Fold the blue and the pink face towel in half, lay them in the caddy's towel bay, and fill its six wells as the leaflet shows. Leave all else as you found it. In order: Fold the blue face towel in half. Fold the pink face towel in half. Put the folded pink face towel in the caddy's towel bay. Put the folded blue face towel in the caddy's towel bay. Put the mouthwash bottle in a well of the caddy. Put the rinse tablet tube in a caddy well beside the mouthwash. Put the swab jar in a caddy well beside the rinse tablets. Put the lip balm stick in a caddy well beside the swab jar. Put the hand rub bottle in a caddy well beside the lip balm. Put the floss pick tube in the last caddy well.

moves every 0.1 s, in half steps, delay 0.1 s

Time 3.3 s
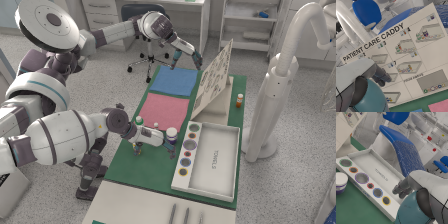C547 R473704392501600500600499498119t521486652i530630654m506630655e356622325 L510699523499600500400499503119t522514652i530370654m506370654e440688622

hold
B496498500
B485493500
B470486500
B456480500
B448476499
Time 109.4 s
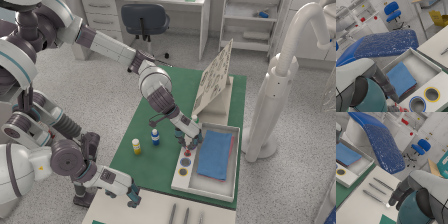C547 R451691341500600500597500475045t521525653i530591654m506591655e322612302 L507718409501600500406500534010t522460653i530431655m506428654e452693526

hold
hold
L497506500
L497512500
L497516500
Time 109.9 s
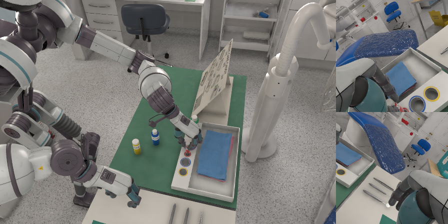C547 R451691341500600500597500475045t521525653i530591654m506591655e322612302 L507719409501600500406500534010t522460653i530431655m506428654e452693527

L500516500
L500520500
L500524500
L500526500
L499526501
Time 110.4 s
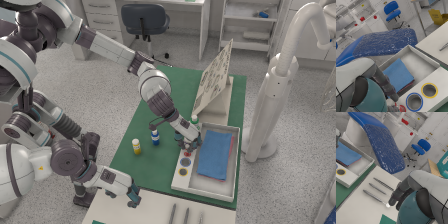C547 R451691341500600500597500475045t521525653i530591654m506591655e322612302 L507723409501600500406500534010t522460653i530431655m506428654e450695527

L499520501t502489497
L500514500
hold
hold
hold
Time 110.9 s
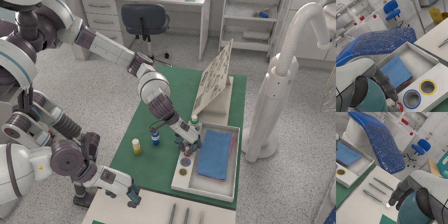C547 R451691341500600500597500475045t521525653i530591654m506591655e322612302 L507728409500600500406500534010t522460653i530431655m506428654e449697527

Rt500499500i500501500m500501500 Lt501492498i499505498m500503499
Rt500497500i500503500m500504500 Lt500497500i500502500m500501500
Lt500501500i500499500m500499500
hold
Lt500501500m500499500
Lt500501500i500499500m500499500
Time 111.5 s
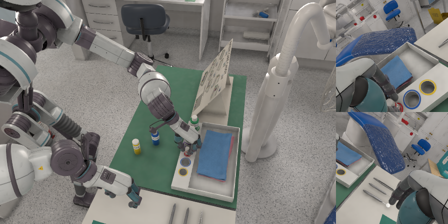C547 R451691341500600500597500475051t521523653i530594654m506594655e322612302 L507728409501600500406500534013t522462653i530430655m506427654e449697527

Lt500503500i500497500m500497500
Lt500506500i500491500m500492500
Lt500508500i500487500m500490500
Lt500510500i500486500m500489500
Lt500511500i500487500m500489500
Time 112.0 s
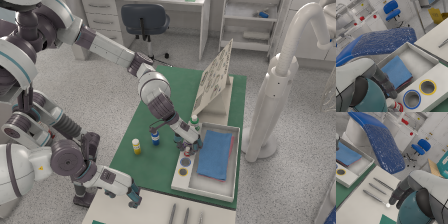C547 R451691341500600500597500475051t521522653i530594654m506595655e322612302 L507728409501600500406500534023t521466653i530424655m506421654e449697527

Lt500507500
Lt500502500
hold
hold
L500498500i499500500
R501500504 L500494500
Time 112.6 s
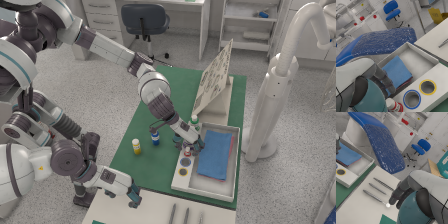C547 R451691341500600500597500475051t521522653i530594654m506595655e322612302 L507728409501600500406500534048t521476653i530408655m506408654e449697527

R507504524500498500500 L500474500e511484500
R511510551500496500500 L499450504
R518518581500494500500 L493424524
R520524603500492500500 L483418551501498501500
R523524615500490500500 L474430579e505484565
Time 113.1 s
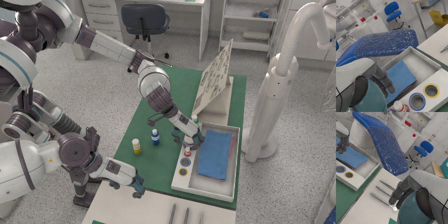C547 R454694352500600500597500478051t521522653i530594654m506595655e327618301 L506717412501600500406501534048t521476653i529408655m506408654e451694529

R523524618499490501500 L466456600500496503500e493494588
R523524618499490501500e596602507 L463478611500496503500e481504600
R524526619500490500500 L461486614500496503500e472506603
R524524616500490500500 L461490614501496501500e468504604
R523526618500490500500 L461492614501496501500e464500606
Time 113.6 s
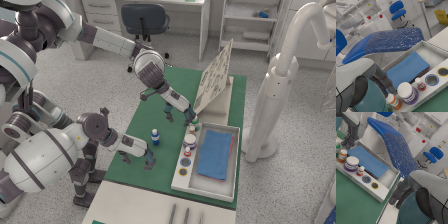C547 R460700381500600500599500486051t521522653i530594654m506595655e349643301 L497707437501600499405501531048t521476653i529408655m506408654e449693550

R523526615500490500500 L462492616e461496606
R524524616500490500500 L461492617501496501500e454492607
R524524616499490501500 L461492617e451488607
R523524618497490500500 L461492614500496503500e445482607
R521526616499492499500 L461492614501496504500e440476607
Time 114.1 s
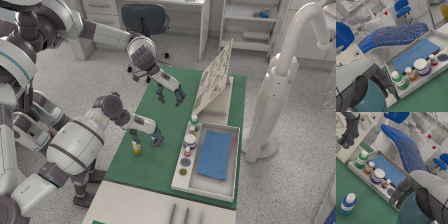C547 R466706410499600500600501494051t521522653i530594654m506595655e376666312 L488705466502600500404502528048t521476653i529408655m506408654e438692577

R521522611501492499500 L462490610e438470603
R516520591500492500500 L469488592501496501500e447470586
R512516567500494500500 L478490566
R507506535 L488492534
R503504511 L494498511
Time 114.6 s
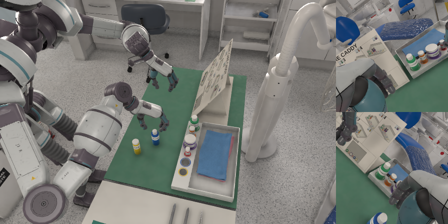C547 R470711433500600500600500500051t521522653i530594654m506595655e396681329 L480702488501600500403501525048t521476653i529408655m506408654e425685600

hold
hold
hold
R501500501500506500500t501502500m500499500
R503502503500512500500t501506500i500498500m500498500
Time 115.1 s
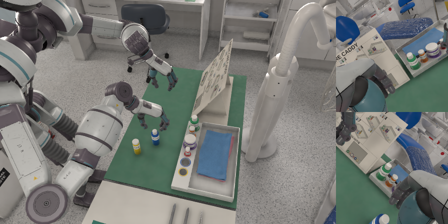C547 R470711433500600500600500500051t521522653i530594654m506595655e397682330 L480702489500600500403500525048t521476653i529408655m506408654e424685601

R506506503500522500500t500502500i500499500
R507508504500528500500t500502500i500499500
R506518506497530500500t500498500i500499500m500499500
R504530507497526500500
R501550504e498522516
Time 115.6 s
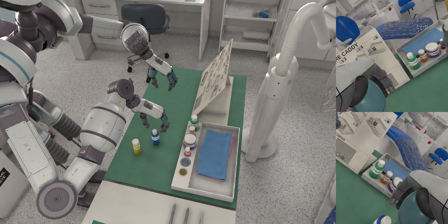C547 R472713434500600500598500480046t521525653i530592654m506592655e401687335 L480702489500600500403500525048t521476653i529408655m506408654e424685601

R500564500500506500500e483518503
R500562497e480516497
R499550499e483516500
R500526500
hold
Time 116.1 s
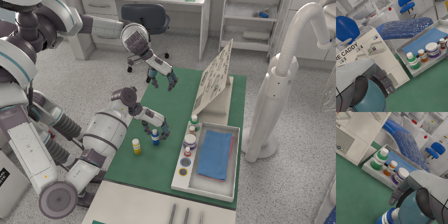C547 R472727434500600500597500475047t521524653i530592654m506592655e398692337 L480702489500600500403500525048t521476653i529408655m506408654e424685601

hold
R499500499
hold
hold
Rt500502500i500499500m500498500
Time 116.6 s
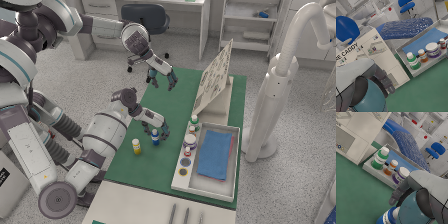C547 R472727435500600500597500475047t521524653i530592654m506592655e397692337 L480702489500600500403500525048t521476653i529408655m506408654e424685601

Rt500505500i500495500m500495500
Rt500505500m500495500
R500498500t500505500i500495500m500495500
Rt500504500i500495500m500495500
Rt500504500i500495500m500495500
Rt500505500i500495500m500495500
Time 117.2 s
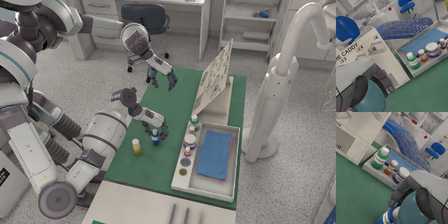C547 R472727435500600500597500475034t522530653i530585654m506585655e397692337 L480702489500600500403500525048t521476653i529408655m506408654e424685601

Rt500500499i500495500m500494500
Ri500495500m500500499
Rt500505499i500499500m500499499
Rt500511498i500499499m500499499
Rt501513498i500497499m500497499
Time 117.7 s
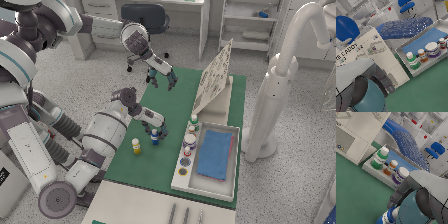C547 R472727435500600500597500475030t522530653i530579655m506581655e397692337 L480702489500600500403500525048t521476653i529408655m506408654e424685601

Rt500509499
Rt500507499i500496499
hold
hold
hold
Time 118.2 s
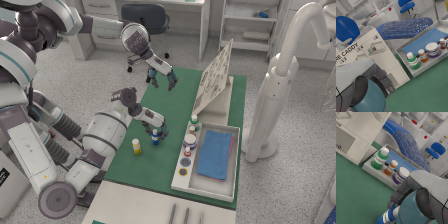C547 R472727435500600500597500475028t522533653i530581655m505582655e397692337 L480702489500600500403500525048t521476653i529408655m506408654e424685601

hold
R500498500
R501478499
R501452496
R504420487
R507400476t501509498i500495499m501495499e524454485 L500500497
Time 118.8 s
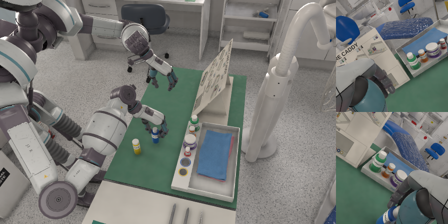C547 R472721434500600500597500475028t522533653i530581655m505582655e398691337 L480702489500600500403500525048t521476653i529408655m506408654e424685601

R514390466t501510498e524444479 L492504480
R524396456t501511497i500494498e519442476 L482508459
R543420441m500495498 L471512430
R564446429 L463514411
R580478422t500510498 L456518398
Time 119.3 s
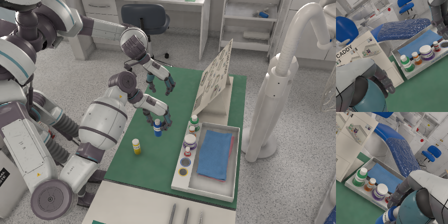C547 R478697423500600500597500475027t522533653i530580654m506582655e402679332 L476704479500600500403500525048t521476653i529408655m506408654e427688595

R587498423 L456518395e542542400
R587524432 L457516396e541536396
R583546441 L457516399e535534396
R577570453 L456516398e527534393
R568580464 L456516398e522530391
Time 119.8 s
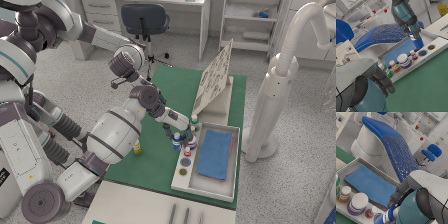C547 R499701406499600500597501475027t522533653i530580654m506581655e400674328 L465708454500600500403500525048t521476653i529408655m506408654e437699569

R547574479 L456516398e518526393
R524560490 L457518399e514524394
R509534497 L456516401e508520394
L457516405e502518400
R499502501 L465512422e502512419
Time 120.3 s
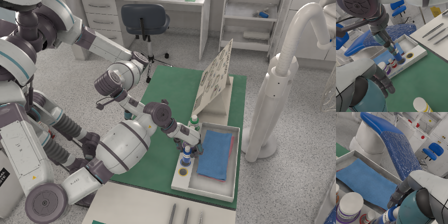C547 R508715402499600500597501475027t522533653i530580654m506581655e399679329 L453712428500600501403500525048t521476653i529408655m506408654e441705542

L475510443e510496448
R500502503499500499500 L486506472499500501500e513490476
R501498501
hold
hold
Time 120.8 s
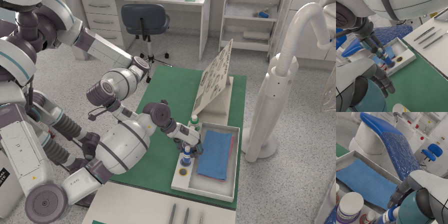C547 R508716402500600499597500475027t522533653i530580654m506581655e399679329 L449714419500600500403499525048t521476653i529408655m506408654e442705529

hold
R496502499 L500516500t500498500i500501500
R493504496 L500532500499500499500t500495499i500504499m500502499
R492508497 L500550500t500498500i500502500m500501500
R494508497 L500554500t500498500i500501500
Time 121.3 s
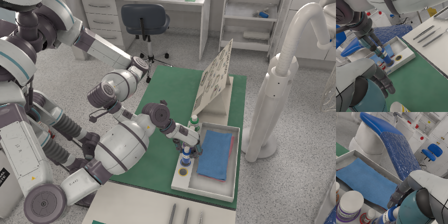C547 R507716401500600499597500475027t522533653i530580654m506581655e398679329 L449718418500600500403500525043t521473653i529411654m506409654e441707531

R497514500 L499552499t500495499i500503500m500502500e486512517
R501516499 L499542499t500500499i501500500m500500501
R500522500 L500522500t500502500m500501500
R500524500e497502500 L500510503t500503501i500499500
R499526501
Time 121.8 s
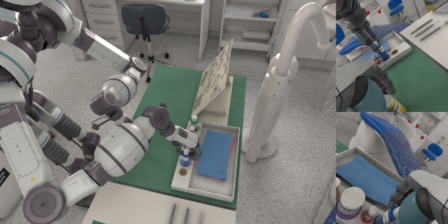C547 R507720401500600500597500475027t522533653i530580654m506581655e397681329 L449728418500600500403500525042t521473653i530411655m506410655e438710534

R500522500 L500500500
R500520500
R500512500
R499506499
hold
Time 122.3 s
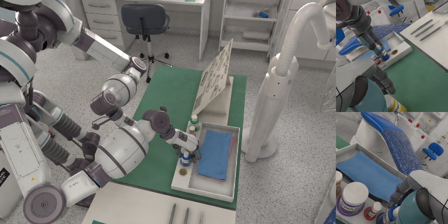C547 R507725401500600500597499475027t522533653i530580654m506581654e396682329 L449728418500600500403500525042t521473653i530411654m506411654e438710535

hold
R500502500
hold
Rt500505499i500498499m500497499 Lt500496500i500503500m500503500
Rt500501500i500500501m500500501 Lt500494500i500505500m500505500
Rt500499500i500501500m500501500 Lm500505500
Lt500495500i500505500m500505500
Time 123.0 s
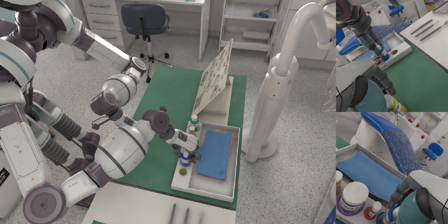C547 R507725401500600499597499475029t522532653i530581655m506582655e396682329 L449728418500600499403500525034t521469653i530415654m506414654e438710535

Rt500499500i500501500m500501500 Lt500496500i500505500m500505500
Rt500499500i500502500m500502500 Lt500496500i500505500m500505500
Rt500495500i500505500m500506500 L500498500t500496500i500505500m500505500
Rt500492500i500509500m500509500 Lt500501500i500505500m500499500
Rt500494500m500507500 Lt500497499i500501499m500501499
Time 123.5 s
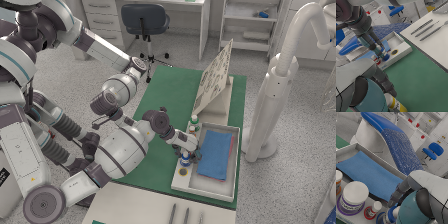C547 R506725401500600499597500475037t522528653i530585654m506587655e396682329 L449728418500600499403500525024t522465654i530421655m506420655e438710535

Rt500498500 Lt500492498i500502499m500502499
Lt501490498i500503499m500503499
hold
Li500505499
Lt500493498
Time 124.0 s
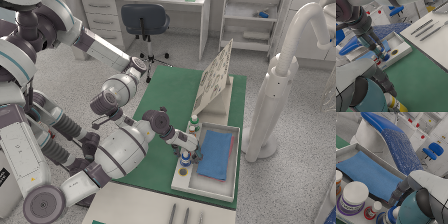C547 R507725401500600499597500475047t522524653i530591654m506592655e396682329 L449728418500600499403500525023t522464653i530421655m506420654e438710535

R500486500
R500460500
R496432490 L500500500
R483414474e495458472
R465420450e469450454
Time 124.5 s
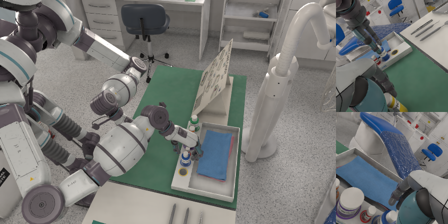C547 R506716400501600499597499475047t522524653i530591654m506592655e396680328 L449728418500600499403500525023t522464653i530421655m506420654e438710535

R446440427501502501500e438448440
R433460409 L503488497
R430468403 L507470493
R430468403 L529460478
R430468403 L561464457e532470455
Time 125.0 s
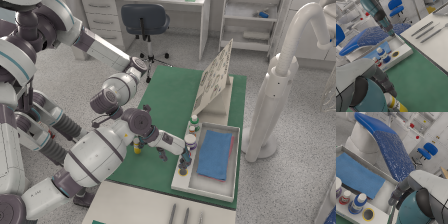C547 R491703381501600500597499474047t522524653i530591654m506592655e380667314 L450724418500600499403500525023t522464653i530421655m506420654e439709534

R430470403501500501500 L585472441e537462447
R430470403 L595476435503500500500e535460444
R432468405 L595478435t501492499m500504499e530462442
R432466405 L595476435t501491498i500506498e529460444
R439472415 L597478439t501490498e527462448
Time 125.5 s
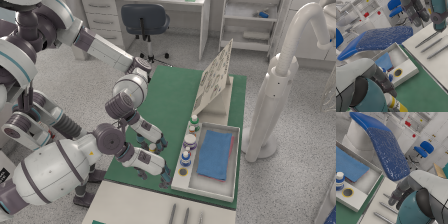C547 R473695357500600500597500475047t522524653i530591654m506592655e353646302 L471718403499600501403499525023t522464653i530421655m506420654e446700520

R451476433 L600480442e525460451
R469488460i500501500 L602486447e522460454
R487494481 L607486452e520460455
L591498461e513470465
L560516475
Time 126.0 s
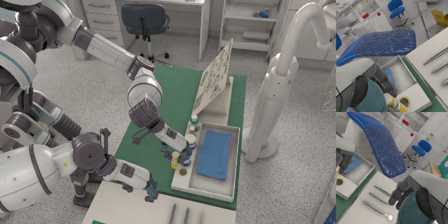C547 R464691345500600500597500475047t522524653i530592654m506592655e336628300 L496713389499600501403499525022t522464653i530422654m506420654e453690507

L528522489
L509516497
hold
Lt500493498i499503499
hold
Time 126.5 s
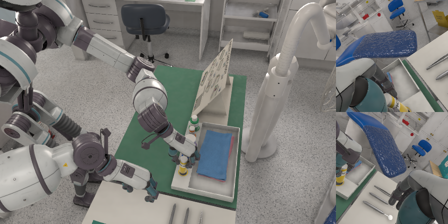C547 R464691345500600500597500474047t522524653i530592654m506592655e336628300 L501717386500600501403500525022t522464653i530422654m506420654e453688503

hold
Li500504499
L497500500501500496500
L492502500504500487500
L490506498504500484500
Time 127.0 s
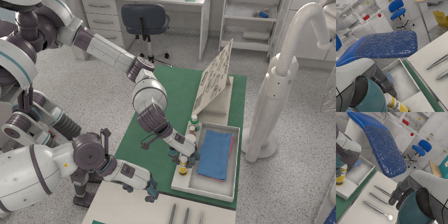C547 R465691345500600500597500474047t522524653i530592654m506592655e336628300 L501717386502600501403501525023t522464653i530421654m505420654e453689504

L494510500
L500512500
L501514501
L500518500
L500522500
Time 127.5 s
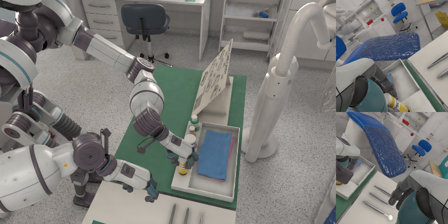C547 R465691345500600500597500474047t522524653i530592654m506592655e336628300 L501720386507600503403507525023t522464653i530421654m505420654e452690504

L499526499
L500526500
L500522500
L501516501
L500508500
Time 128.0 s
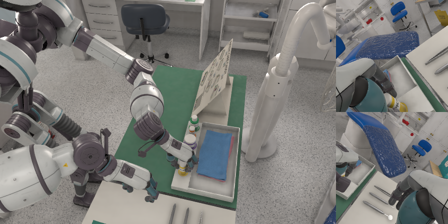C547 R465691345500600500597500474047t522524653i530592654m506592655e336628300 L501725386507600503403506525023t522464653i530421654m505420654e450692504

hold
hold
Lt500495499i500503499m500503499
Lt500498500i500501500m500501500
Lt500501500i500499500m500499500
hold
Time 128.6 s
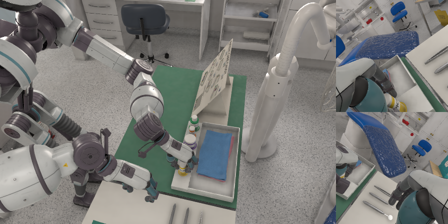C547 R465691345500600500597500474047t522524653i530592654m506592655e336628300 L501726386507600503403507525024t522465653i530421654m505420655e450693505

Lt500501500i500499500m500499500
Li500499500m500499500
Lt500503500i500497500m500497500
Lt500506500i500493500m500493500
Lt500509500i500490500m500490500
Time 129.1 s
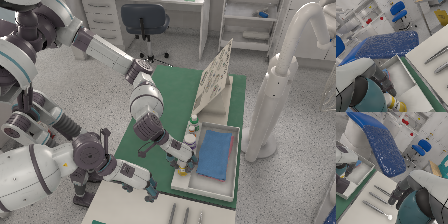C547 R465691345500600500597500474047t522524653i530592654m506592655e336628300 L501726386507600503403507525030t521468653i530418654m505417655e450693505

Lt500509500i500490500m500491500
hold
hold
Lt500501500
hold
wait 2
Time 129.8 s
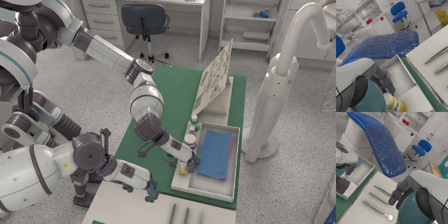C547 R465691345500600500597500474047t522524653i530592654m506592655e336628300 L501726386507600503403507525050t521478653i530407654m505407655e450693505

L500496500e506492503
L500480500
L499460501
L493434504
L489418511500500503500e518470502
L477410522e520470512
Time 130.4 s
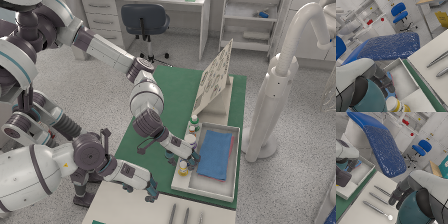C547 R465691345500600500597500474047t522524653i530592654m506592655e336628300 L500719387508600502403507525050t521478653i530407654m505407655e452690505

L464418535499500504500e517478523
L449438550500500506500
L440452562499500507500e507500547
L434464564499500507500e519478562
L437470562499500507500e533446571
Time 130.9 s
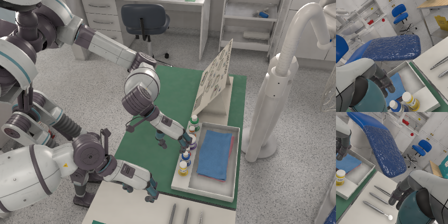C547 R465691345500600500597500475047t522524653i530592654m506592655e336628300 L490700396505600501403504525050t521478653i530407654m505407655e455686512

L450476552501500507500e536434563
L464484538501500507500e526444544
L481494518e517468523
hold
L500502500
